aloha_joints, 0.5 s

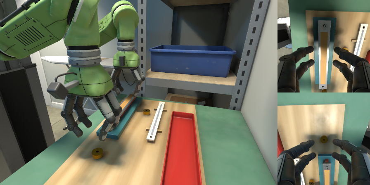R joints 8 -25 65 69 127 139 -57, 440 -250 92, 0 0 -100, -100 8 0, 41, tips 18 -28 146, 18 29 147, -18 28 146, -18 -28 147. L joints -28 -6 46 71 123 144 -34, 451 4 92, 0 0 -100, 100 -8 0, 46, tips 18 31 147, 18 -31 147, -18 -31 147, -18 31 147. Torso joints 805. Base. Camera 598 -518 297, -18 91 -37, 98 19 -1
[-0.483, -0.100, 0.796, 1.242, 2.146, 2.513, -0.593, 0.37, 0.018, 0.031, 0.147, 0.018, -0.031, 0.147, -0.018, -0.031, 0.147, -0.018, 0.031, 0.147, 0.144, -0.443, 1.126, 1.211, 2.212, 2.431, -0.994, 0.33, 0.018, -0.028, 0.146, 0.018, 0.029, 0.147, -0.018, 0.028, 0.146, -0.018, -0.028, 0.147, 0.805, 0.000, 0.000, 0.000]

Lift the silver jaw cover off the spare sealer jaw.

[-0.482, -0.066, 0.674, 1.260, 2.248, 2.376, -0.491, 0.37, 0.018, 0.032, 0.147, 0.018, -0.031, 0.147, -0.018, -0.031, 0.147, -0.018, 0.031, 0.147, 0.144, -0.445, 1.127, 1.212, 2.211, 2.432, -0.995, 0.32, 0.018, -0.029, 0.147, 0.018, 0.028, 0.147, -0.018, 0.028, 0.146, -0.018, -0.029, 0.146, 0.805, 0.000, 0.000, 0.000]
